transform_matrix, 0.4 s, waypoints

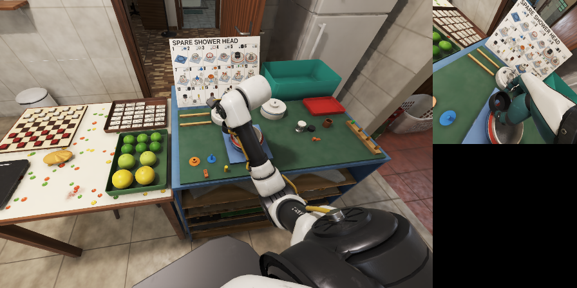R 483 -327 125, 0 0 -100, 97 -25 0, 30, tips 15 15 124, 15 77 125, 6 44 63, -10 41 56, -22 42 51. Base. Camera 87 -42 579, 56 -33 -76, -48 -87 2
matrix: 0.254 0.967 0.001 0.483 0.967 -0.254 -0.003 -0.327 -0.002 0.001 -1.000 0.125; gripper: 0.030; thumb: 0.015 0.015 0.124; index: 0.015 0.077 0.125; middle: 0.006 0.044 0.063; ring: -0.010 0.041 0.056; little: -0.022 0.042 0.051
base: 0.000 0.000 0.000

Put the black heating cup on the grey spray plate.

matrix: 0.332 0.943 0.000 0.448 0.943 -0.332 -0.001 -0.389 -0.001 0.000 -1.000 0.106; gripper: 0.015; thumb: 0.016 0.026 0.123; index: 0.016 0.065 0.124; middle: 0.006 0.045 0.063; ring: -0.010 0.042 0.056
